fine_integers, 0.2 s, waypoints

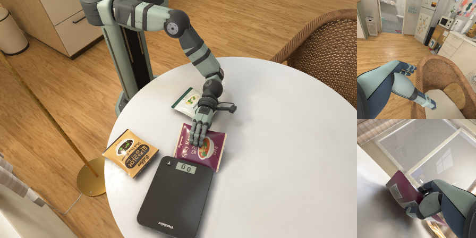R 610 -350 772, 24 -71 -66, 20 -63 75, 31, tips 13 17 104, 17 59 105, 3 60 105, -10 60 102. L 493 378 944, 84 -19 -51, -8 -97 23, 81, tips 13 10 103, 18 -89 104, 3 -89 105, -11 -90 102. Camera 846 -689 1449, -41 44 -80, 79 61 -7
60964,-34988,77239,22648,3618,1719,3062,1313,1664,10430,1732,5946,10487,339,6026,10486,-1046,6013,10206,49278,37837,94408,25339,645,14092,8060,1260,1027,10332,1775,-8897,10428,336,-8946,10526,-1057,-9014,10208

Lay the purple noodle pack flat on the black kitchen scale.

60944,-34871,78072,22674,3625,1708,1562,1418,3377,10036,1673,4231,10092,348,5282,10355,-1038,5666,10121,49272,37867,94388,25336,642,14105,8060,1259,1027,10332,1776,-8897,10428,335,-8946,10526,-1057,-9014,10208
